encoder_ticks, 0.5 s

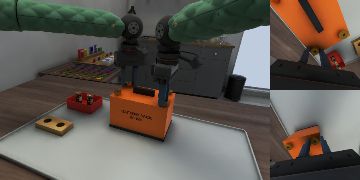R joints 116 35 -122 95 -70 73 143, 838 -177 154, 0 -1 -100, -100 3 0, 33. L joints 99 17 -99 72 -81 86 -83, 932 -13 152, 1 0 -100, -68 73 0, 33. Torso joints 517. Camera 333 -270 389, 86 33 -38, 38 -93 5
3371,2443,660,3125,1253,2879,3672,33,3176,2243,918,2863,1132,3028,1099,33,517

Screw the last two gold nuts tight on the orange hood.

3327,2463,726,3125,1211,2918,3085,33,3194,2241,886,2863,1161,3008,1694,33,517
